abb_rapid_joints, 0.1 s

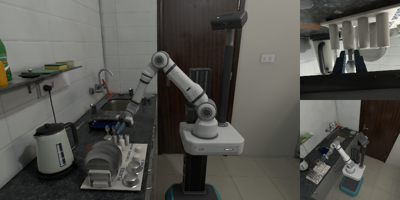R joints 103 38 117 90 68 27, 146 -536 932, 87 -36 -34, 39 92 0, 19. Torso joints 468. Base. Camera 1129 -304 1419, -96 -3 -29, -3 100 -2
MoveAbsJ [103.2,38.3,116.7,89.6,67.9,26.9], vmax, fine, tool0;
g_MoveTo 18.6;
Set_torso [467.5];
Set_base [0.0,0.0,0.0];

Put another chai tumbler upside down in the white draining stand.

MoveAbsJ [104.4,37.8,117.0,88.4,68.4,27.1], vmax, fine, tool0;
Set_base [-0.1,0.0,0.0];
